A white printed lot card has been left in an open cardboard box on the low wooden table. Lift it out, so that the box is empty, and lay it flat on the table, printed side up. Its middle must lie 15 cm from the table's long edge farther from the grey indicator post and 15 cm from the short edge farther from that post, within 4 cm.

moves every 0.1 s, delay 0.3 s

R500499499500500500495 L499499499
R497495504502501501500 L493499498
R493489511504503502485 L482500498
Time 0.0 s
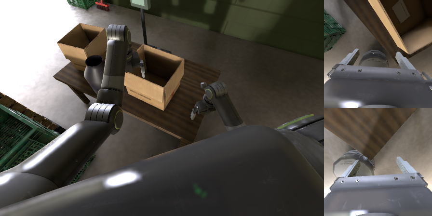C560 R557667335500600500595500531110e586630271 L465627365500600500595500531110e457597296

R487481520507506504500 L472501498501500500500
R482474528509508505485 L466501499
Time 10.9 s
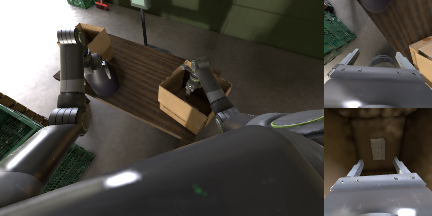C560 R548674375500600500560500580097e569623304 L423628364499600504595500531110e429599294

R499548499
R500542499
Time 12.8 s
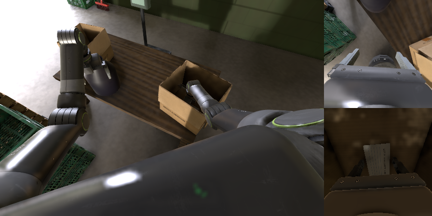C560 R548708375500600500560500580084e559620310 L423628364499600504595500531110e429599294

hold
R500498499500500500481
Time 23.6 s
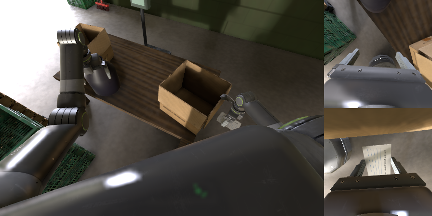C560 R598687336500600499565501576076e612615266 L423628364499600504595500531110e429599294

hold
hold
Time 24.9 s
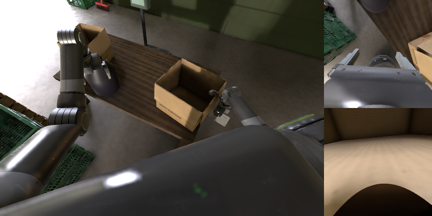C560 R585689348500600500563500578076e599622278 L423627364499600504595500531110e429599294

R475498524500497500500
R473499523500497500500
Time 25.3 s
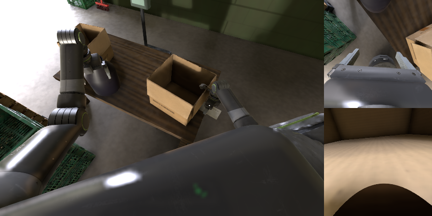C560 R574689359500600500559500580076e589624288 L423628364499600504595500531110e429599294

R473499522500498499500
R473499522500497500500
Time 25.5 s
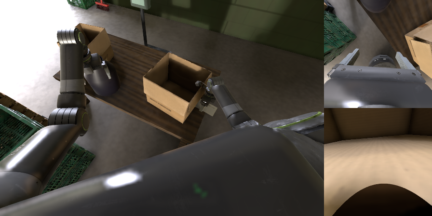C560 R569689365499600500558501582076e583624293 L423628364499600504595500531110e429599294

R473498522501497500500
R473498521501497500500
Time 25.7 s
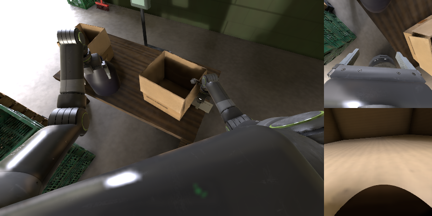C560 R563689370500600500556500583076e577624299 L423628364499600504595500531110e429599294

R473499521500497499500
R472498521500498499500
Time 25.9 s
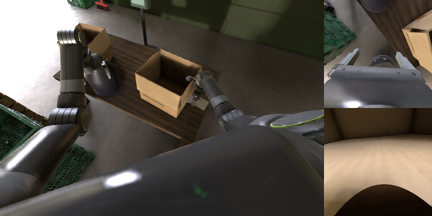C560 R557690375500600500554501584076e571622304 L423628364499600504595500531110e429599294

R473498520500498500500
R477498517500497500500
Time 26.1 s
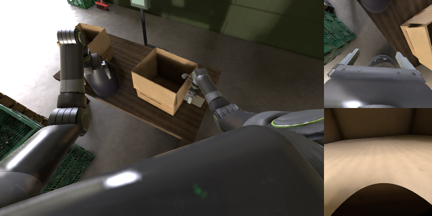C560 R550690381499600500552500585076e563618312 L423627364499600504595500531110e429599294

R483498513
R490498506
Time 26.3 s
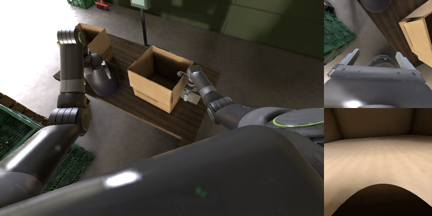C560 R545690385500600500551500586076e560616315 L423628364499600504595500531110e429599294

hold
hold
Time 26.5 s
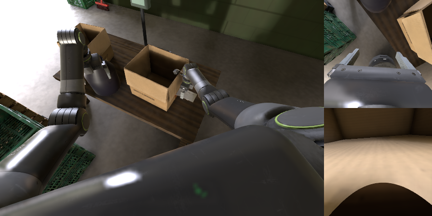C560 R539690390500600500549501587076e552609323 L423628364499600504595500531110e429599294

hold
hold
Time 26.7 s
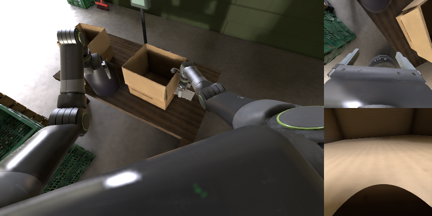C560 R538690391500600500549500587076e551608324 L423628364499600504595500531110e430599294

hold
R501498497
hold
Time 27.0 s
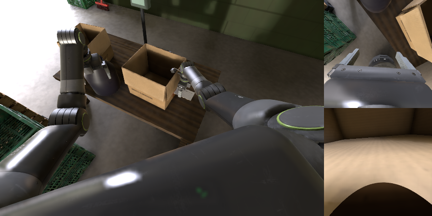C560 R538690391500600500549500587076e551608324 L423628364499600504595500531110e429599294

hold
hold
R507500491
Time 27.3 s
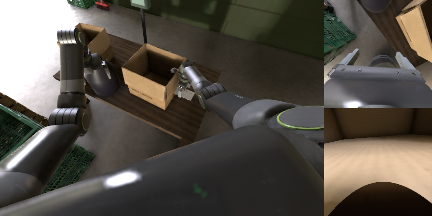C560 R538690391500600500549500587076e552609323 L423628364499600504595500531110e429599294

R513502483
R507509473
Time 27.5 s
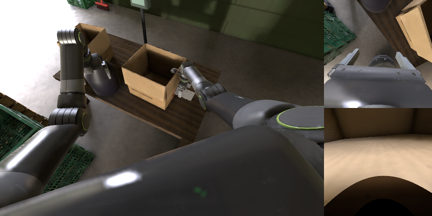C560 R538690391500600500549500587076e552608323 L423628364499600504595500531110e429599294

R495514466
R486520459
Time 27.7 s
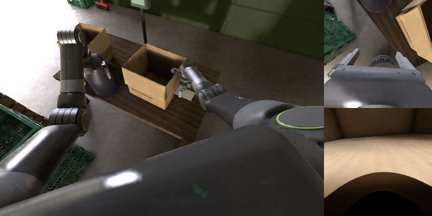C560 R539690390500600500549500587076e553610321 L423628364499600504595500531110e430599294

R482522457
R482522461
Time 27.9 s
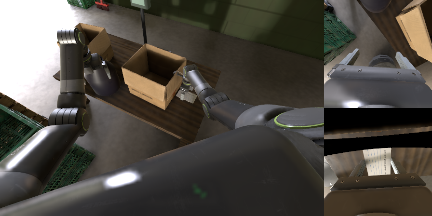C560 R540693382500600500549500587076e557619311 L423627364499600504595500531110e429599294

R486521468
R492523480
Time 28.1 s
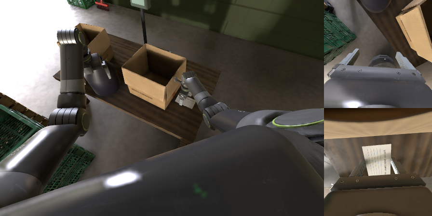C560 R538696376500600500549500587076e557622307 L423627364499600504595500531110e429599294

R496524491
R498518498
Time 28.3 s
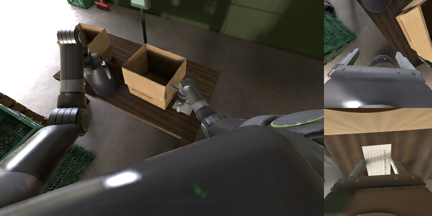C560 R533702366500600500549500587076e554628297 L423627364499600504595500531110e429599294

R500511499
R500505499
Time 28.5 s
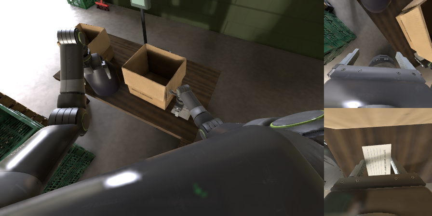C560 R532706363500600500549500587076e553628296 L423627364499600504595500531110e429599294

R500500499
hold
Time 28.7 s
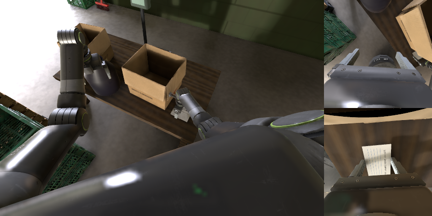C560 R532711362500600500549500587076e552627297 L423628364499600504595500531110e429599294

hold
hold
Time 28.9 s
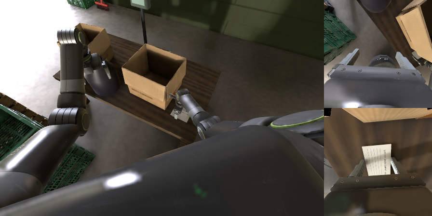C560 R532713362500600500549500587076e552627298 L423627364499600504595500531110e429599294

hold
R500499500
R499500501
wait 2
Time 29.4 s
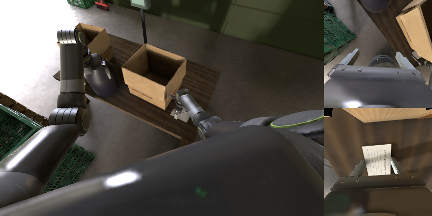C560 R532712362500600500549500587076e552627298 L423628364499600504595500531110e429599294

hold
R500499499500500500520
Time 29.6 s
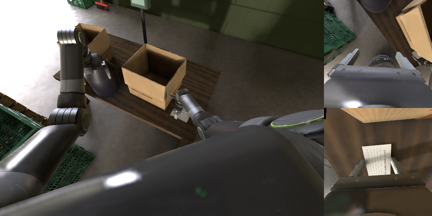C560 R532713362500600500549500587076e551627299 L423628364499600504595500531110e429599294

hold
hold
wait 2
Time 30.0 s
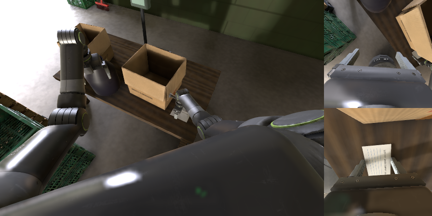C560 R532713363500600500549500587076e551627299 L423628364499600504595500531110e429599294

hold
R501497499
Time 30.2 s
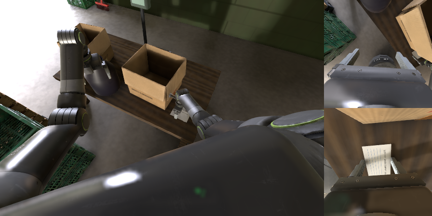C560 R532713363500600500549500587084e551627299 L423628364499600504595500531110e429599294

R501490499
R501483498
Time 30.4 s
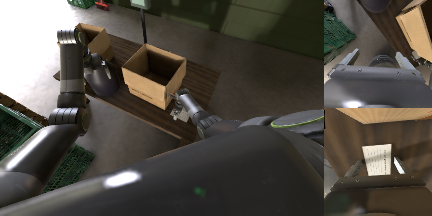C560 R532713363500600500549500587096e551627299 L423628364499600504595500531110e429599294

R501476497
R503471494500500500508
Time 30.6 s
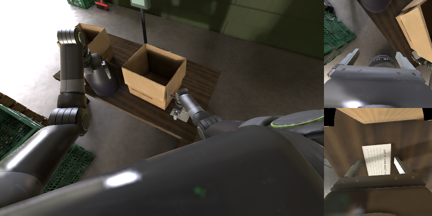C560 R532712362500600500549500587096e551627299 L423628364499600504595500531110e429599294

R507465491
R510462487500500500512
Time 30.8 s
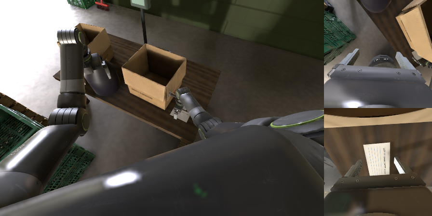C560 R532708362500600500549500587096e553628297 L423628364499600504595500531110e429599294

R510463487
R509467488500500500514
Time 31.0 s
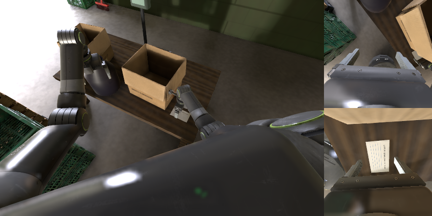C560 R533701361500600500549500587096e554629294 L423628364499600504595500531110e429599294

R507475490
R505483493
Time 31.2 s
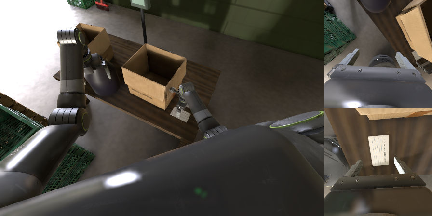C560 R535692358500600500549500587098e558631289 L423628364499600504595500531110e429599294

R502491496
hold
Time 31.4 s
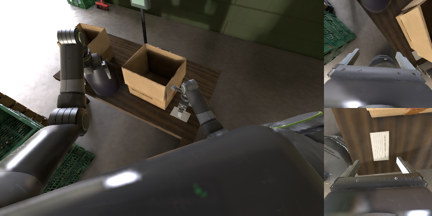C560 R537685355500600500549500587110e561632286 L423628364499600504595500531110e429599294

R500499500
R500499500
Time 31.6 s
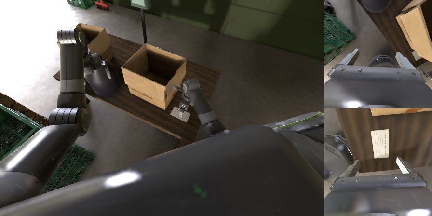C560 R538683355500600500549500587110e562632285 L423628364499600504595500531110e429599294

hold
hold
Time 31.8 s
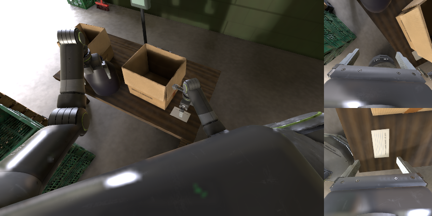C560 R538683354500600500549500587110e562632285 L423628364499600504595500531110e429599294

hold
hold
